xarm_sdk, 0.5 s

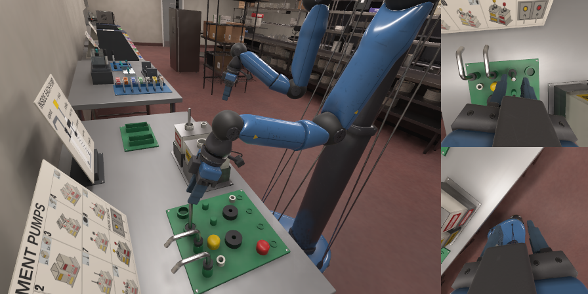R 373 -340 224, 15 -6 -99, -35 -94 1, 54. L 565 303 154, 34 2 -94, 6 -100 0, 32. Base. Camera 591 757 589, -17 -84 -52, -99 14 9
right.set_servo_cartesian([372.7, -339.9, 224.0, 179.6, -9.4, -20.2])
right.set_gripper_position(485)
left.set_servo_cartesian([564.7, 303.2, 153.6, -180.0, -19.9, 3.6])
left.set_gripper_position(288)
base.move(0.0, 0.0, 0.0)

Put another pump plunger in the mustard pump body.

right.set_servo_cartesian([372.9, -340.1, 223.9, 179.6, -9.3, -20.1])
left.set_servo_cartesian([566.1, 303.5, 122.1, -180.0, -19.9, 3.6])
base.move(0.2, 0.1, 0.0)
